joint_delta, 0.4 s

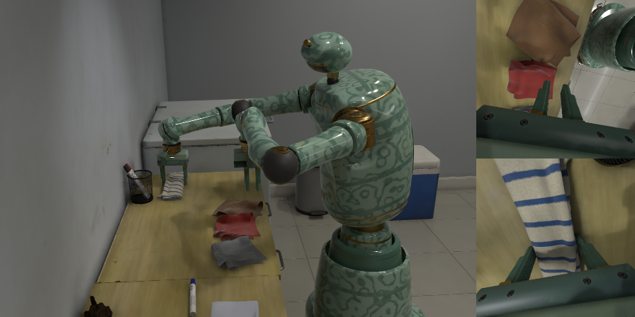R joints 94 13 -80 42 109 -105 -25, 689 -176 766, 0 -1 -100, 100 -6 0, 71. L joints 100 45 -79 130 133 -121 36, 414 160 871, -1 0 -100, -100 0 1, 20. Torso joints 184. Base. Camera 501 1654 1482, -3 -94 -33, -100 4 -3

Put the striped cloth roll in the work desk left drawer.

R500500500501501499501497 B500500500
